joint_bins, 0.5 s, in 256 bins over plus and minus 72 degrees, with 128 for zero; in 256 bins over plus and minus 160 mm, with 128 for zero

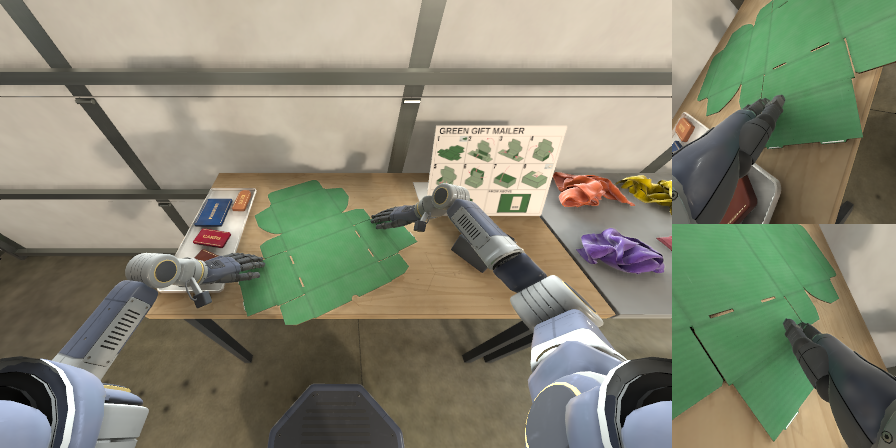R joints 38 58 -69 57 73 -63 -43, 602 -211 777, -6 -8 -100, 63 77 -10, 31, tips 55 104 74, 26 144 97, 3 156 99, -18 145 98, -40 123 85. L joints 92 49 -97 102 63 -64 -29, 410 291 777, -7 6 -100, -79 61 10, 30, tips 55 -104 75, 26 -144 96, 3 -154 100, -18 -145 97, -40 -123 85. Torso joints 542. Base. Head 0 49. Camera 111 1 1401, 66 0 -75, 0 -100 0

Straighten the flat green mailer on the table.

156 115 118 164 113 123 146 74 128 128 128 128 127 130 128 126 129 128 128 128 128 128 128 130 131 128 127 136 126 115 75 128 128 128 128 128 128 128 129 129 128 128 128 128 128 128 128 128 128 128 128 128
